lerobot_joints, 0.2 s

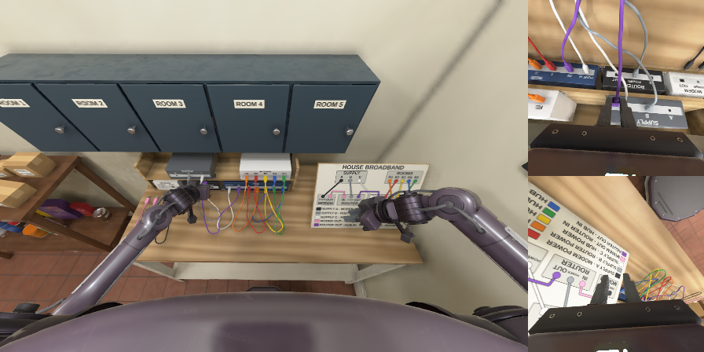R joints -22 64 11 118 -65 -14 57, 404 -310 183, 32 32 -89, -70 72 0, 25. L joints -4 39 -18 107 -11 -45 49, 553 257 151, 73 -1 -68, 1 100 0, 14. Torso joints 785. Base. Head 0 52. Camera 129 -1 769, 61 0 -79, 0 -100 0
{"right_j1.pos": -22.0, "right_j2.pos": 63.9, "right_j3.pos": 11.0, "right_j4.pos": 117.6, "right_j5.pos": -64.8, "right_j6.pos": -14.0, "right_j7.pos": 56.6, "right_grip.pos": 23, "left_j1.pos": -4.2, "left_j2.pos": 38.6, "left_j3.pos": -17.8, "left_j4.pos": 106.9, "left_j5.pos": -11.3, "left_j6.pos": -45.2, "left_j7.pos": 49.1, "left_grip.pos": 13, "t1.pos": 784.7, "forward.pos": 0.0, "left.pos": 0.0, "turn_left.pos": 0.0, "pan.pos": -0.1, "tilt.pos": 52.0}

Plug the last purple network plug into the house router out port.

{"right_j1.pos": -22.1, "right_j2.pos": 63.9, "right_j3.pos": 11.1, "right_j4.pos": 117.6, "right_j5.pos": -64.8, "right_j6.pos": -14.0, "right_j7.pos": 56.6, "right_grip.pos": 23, "left_j1.pos": -2.5, "left_j2.pos": 37.5, "left_j3.pos": -22.9, "left_j4.pos": 100.7, "left_j5.pos": -5.4, "left_j6.pos": -40.8, "left_j7.pos": 46.1, "left_grip.pos": 0, "t1.pos": 784.7, "forward.pos": 0.0, "left.pos": 0.0, "turn_left.pos": 0.0, "pan.pos": 0.0, "tilt.pos": 52.0}
